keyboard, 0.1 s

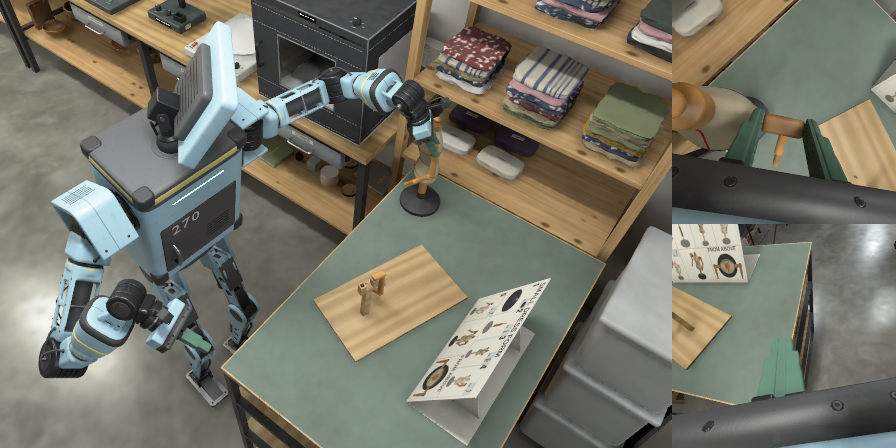R -267 1230 614, 77 58 -25, -31 0 -95, 0. L 340 1194 1267, 51 86 -5, -10 0 -100, 41. Base. Camera 1534, 3 78 63, 100 -3 0

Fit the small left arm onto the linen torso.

L> f1 x10
